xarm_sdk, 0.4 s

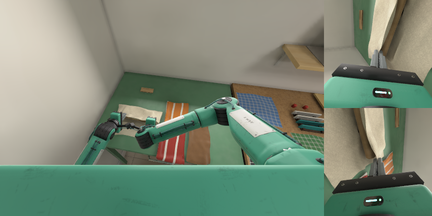R 496 49 838, 78 -15 -61, 60 -11 79, 2. L 533 239 838, 80 -15 -58, -57 10 -82, 2. Base. Head 0 55. Camera 126 2 1506, 57 0 -82, 0 -100 0
right.set_servo_cartesian([495.5, 48.7, 838.2, 127.6, 0.2, 79.6])
right.set_gripper_position(19)
left.set_servo_cartesian([533.4, 239.3, 838.1, -125.4, -0.2, -100.7])
left.set_gripper_position(19)
base.move(0.0, 0.0, 0.0)
head.move(0.0, 55.1)

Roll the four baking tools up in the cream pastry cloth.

right.set_servo_cartesian([489.6, 50.0, 836.6, 126.9, 0.1, 79.3])
right.set_gripper_position(28)
left.set_servo_cartesian([526.0, 240.8, 835.9, -124.5, -0.4, -100.4])
left.set_gripper_position(28)
base.move(0.1, 0.1, 0.0)
